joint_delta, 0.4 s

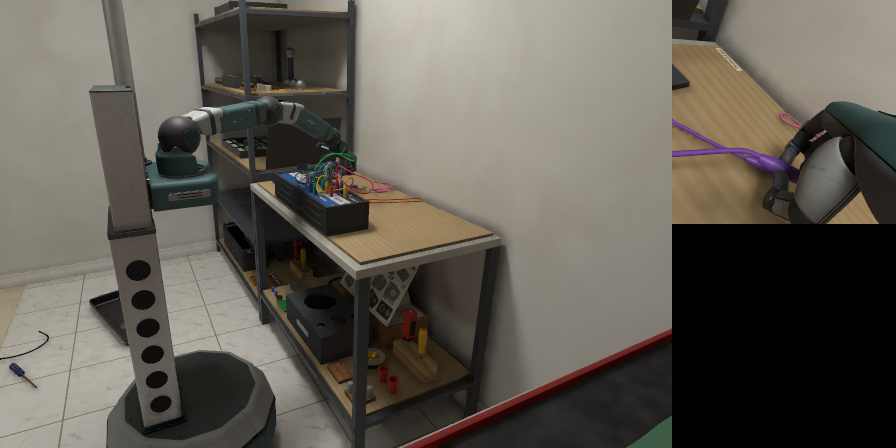R joints -25 77 40 20 11, 783 368 857, 6 16 -99, 95 29 10, 3, tips 18 34 106, 19 58 108, 6 45 64. Torso joints 649. Base. Camera -73 -1338 1339, 40 85 -35, 91 -42 0

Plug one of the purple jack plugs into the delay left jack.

R500501500500500497t501503498i501495498m500500500 T547 B500500500
